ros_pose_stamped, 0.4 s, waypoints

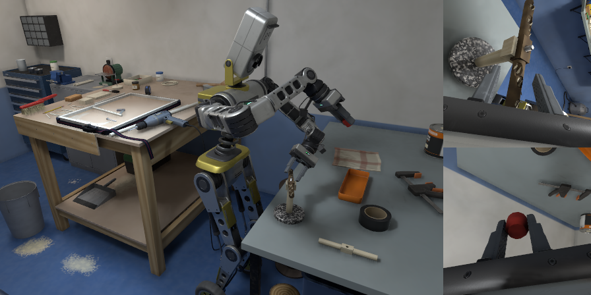R 526 -55 448, 68 28 -68, -66 64 -39, 31. L 334 -38 170, -11 -82 -57, -70 -34 63, 51. Base. Camera 794 -1154 845, -54 73 -42, 81 58 -3
right_pose: {position: {x: 0.5261, y: -0.0547, z: 0.4482}, orientation: {x: -0.421, y: 0.814, z: -0.032, w: 0.399}}
right_gripper: {position: 0.0307}
left_pose: {position: {x: 0.3344, y: -0.0377, z: 0.1696}, orientation: {x: 0.808, y: -0.361, z: 0.130, w: 0.447}}
left_gripper: {position: 0.0505}
base: {forward: 0.0000, left: 0.0000, turn_left: 0.000}

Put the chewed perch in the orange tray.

right_pose: {position: {x: 0.5261, y: -0.0550, z: 0.4492}, orientation: {x: -0.421, y: 0.814, z: -0.032, w: 0.399}}
right_gripper: {position: 0.0000}
left_pose: {position: {x: 0.3319, y: -0.0444, z: 0.1656}, orientation: {x: 0.807, y: -0.363, z: 0.134, w: 0.446}}
